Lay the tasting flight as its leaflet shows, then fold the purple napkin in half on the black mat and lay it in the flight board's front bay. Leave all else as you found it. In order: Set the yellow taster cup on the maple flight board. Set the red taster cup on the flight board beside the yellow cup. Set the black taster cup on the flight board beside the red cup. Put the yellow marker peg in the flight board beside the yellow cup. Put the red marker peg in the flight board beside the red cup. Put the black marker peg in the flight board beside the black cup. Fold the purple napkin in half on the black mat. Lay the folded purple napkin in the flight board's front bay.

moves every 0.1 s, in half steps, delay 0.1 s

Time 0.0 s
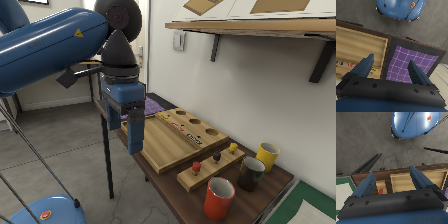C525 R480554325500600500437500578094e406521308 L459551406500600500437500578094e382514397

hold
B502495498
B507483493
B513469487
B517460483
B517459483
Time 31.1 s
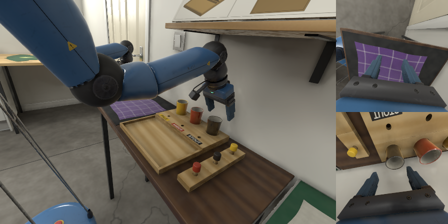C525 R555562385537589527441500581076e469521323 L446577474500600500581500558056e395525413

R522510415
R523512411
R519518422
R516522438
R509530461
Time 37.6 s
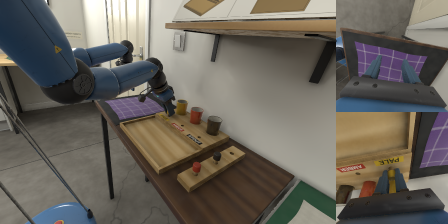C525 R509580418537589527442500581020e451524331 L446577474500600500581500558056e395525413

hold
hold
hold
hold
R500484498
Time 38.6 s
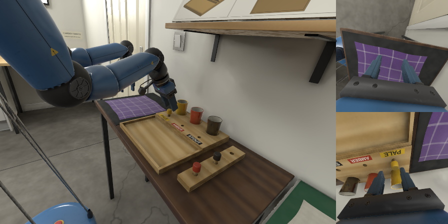C525 R510571413537589527441500581044e450526329 L446577474500600500581500558056e395525413

R520496404
R522500398
R522500398
R522498398
R522498396
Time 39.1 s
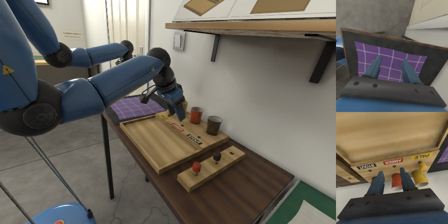C525 R515570387536589527441499581044e445531312 L446577474500600500581500558056e395525413

R522498396
R522498398
R522500398
R522500398
R522498398
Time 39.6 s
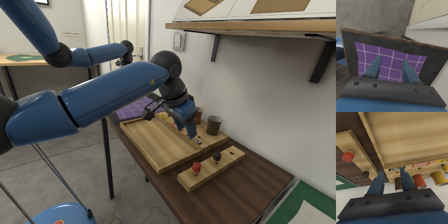C525 R522569358536589527441499581044e437533299 L446577474500600500581500558056e395525413

R521498402
R519498412
R513506431
R508516457
R504518478
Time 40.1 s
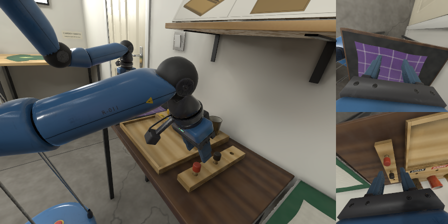C525 R527570335536589527441499581044e431534295 L446577474500600500581500558056e395525413

R501510494
hold
hold
hold
hold
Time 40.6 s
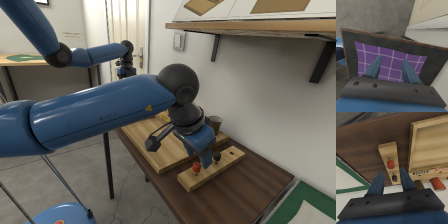C525 R527572334536589527441500581044e430534295 L446577474500600500581500558056e395525413

R500520500
R502540500
R500542500
R500536500
R500520500
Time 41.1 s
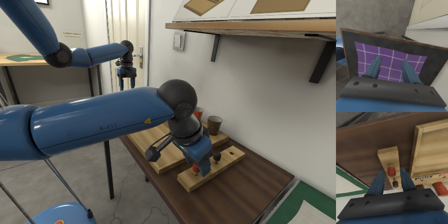C525 R527579334536589527442500581044e430534295 L446577474500600500581500558056e395525413

R500506500
hold
R498500500498500500466
hold
R500498500
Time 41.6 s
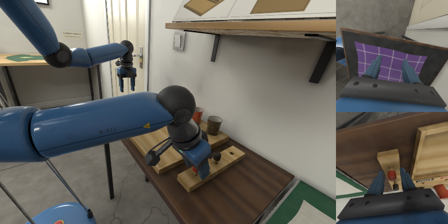C525 R527581334537589526442500581044e429534295 L446577474500600500581500558056e395525413

hold
hold
hold
hold
hold
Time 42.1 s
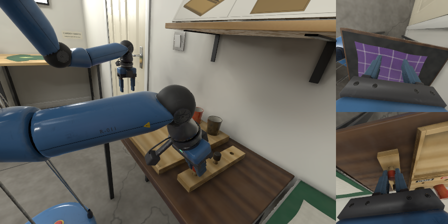C525 R527581334537589526442500581020e429534295 L446577474500600500581500558056e395525413

R500476500
R500454502
R499450514
R498460530
R496478554
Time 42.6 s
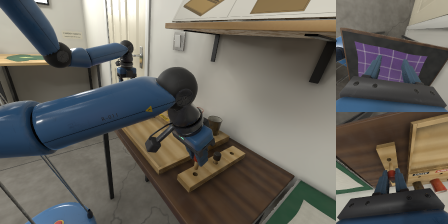C525 R527572336537589526442501581020e430534295 L446577474500600500581500558056e395525413

R496492577
R495498589
R494500595502500500500
R494498597
R496498597
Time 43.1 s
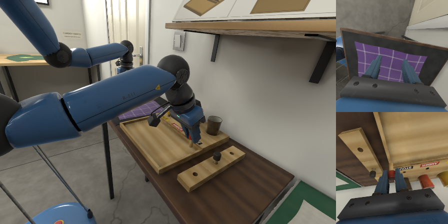C525 R525571358537589526442500581020e438533299 L446577474500600500581500558056e395525413

R494498595
R494498595
R494498595
R494500593
R495500580
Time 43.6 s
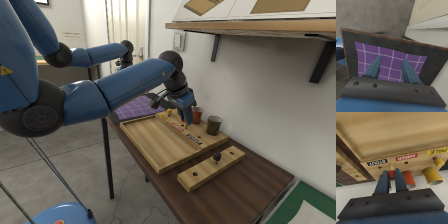C525 R524571385537589526442500581020e447531311 L446577474500600500581500558056e395525413

R496502562
R497514538
R499522518
R499514506
hold
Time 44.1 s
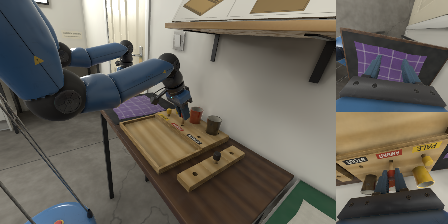C525 R523574397537589526442500581020e452528320 L446577474500600500581500558056e395525413

hold
R500500500
hold
hold
hold
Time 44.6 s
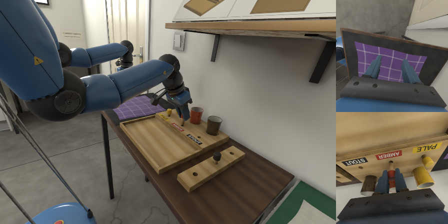C525 R523574397537589526442500581020e452528320 L446577474500600500581500558056e395525413

R500502500
R500506500
R500512500
R500518500
R500520500
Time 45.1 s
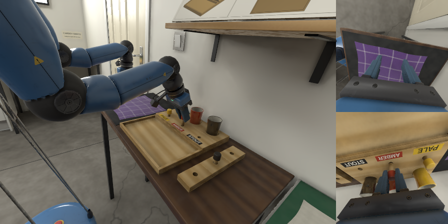C525 R523576398537589526442500581020e452528320 L446577474500600500581500558056e395525413

R500520500
R500514500
R500508500
hold
hold
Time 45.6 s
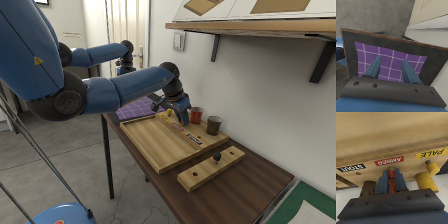C525 R523580398537589526442500581020e452528320 L446577474500600500581500558056e395525413

R498502500500500500524
hold
hold
hold
R500500500
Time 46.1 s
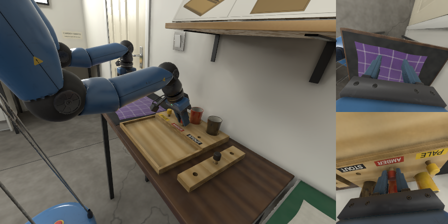C525 R523581397537589526442500581031e451528320 L446577474500600500581500558056e395525413

hold
hold
hold
R500486500
R500464500
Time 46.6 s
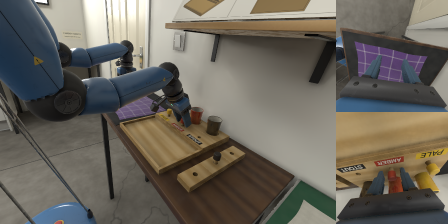C525 R523580398537589526442500581044e452528320 L446577474500600500581500558056e395525413

R502452492
R508454479
R516468458
R527484436
R532496421
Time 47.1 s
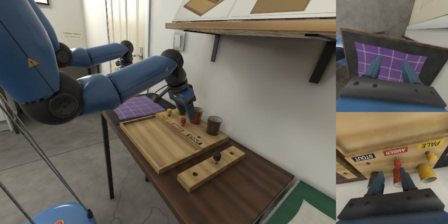C525 R526570391537589526442500581044e451529318 L446577474500600500581500558056e395525413

R535498413
R536498409
R538496409
R535496411
R535496411
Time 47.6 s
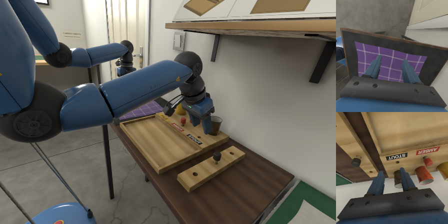C525 R536569367537589527442500581044e449531308 L446577474500600500581500558056e395525413

R535498415
R531498424
R523506443
R514516468
R507518485
